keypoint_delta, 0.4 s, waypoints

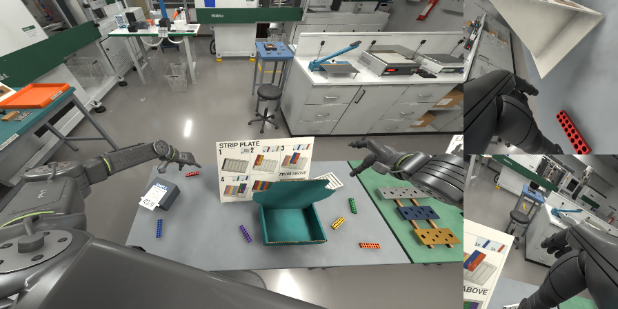R 369 369 291, -14 93 33, 28 -28 92, 81, tips 13 -10 103, 18 89 104, 3 90 105, -11 90 102, -24 88 86. L -210 644 449, -3 99 15, -98 0 -18, 61, tips 13 11 103, 13 -89 104, 5 -37 62, -8 -34 55, -18 -32 50. Base. Head 14 50. Camera 724, 0 77 64, 100 0 0

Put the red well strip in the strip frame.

R500500500t500500500i500500500 L497575509503501497493500503t500500500i501500500m500500500r500500500l500500500 B500500500
